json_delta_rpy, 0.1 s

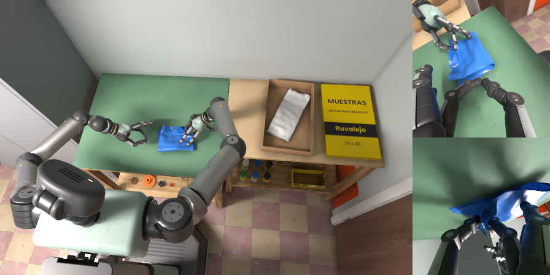R 601 -146 834, -14 71 -70, -99 -3 16, 0, tips 0 -9 146, 23 77 145, 0 8 149, -23 87 141. L 514 54 879, 1 -77 -64, -87 31 -38, 0, tips 0 9 144, 23 -90 139, 0 -6 146, -23 -91 138. Base. Camera -48 -402 2150, 42 10 -90, 10 -99 -6

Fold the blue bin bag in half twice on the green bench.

{}
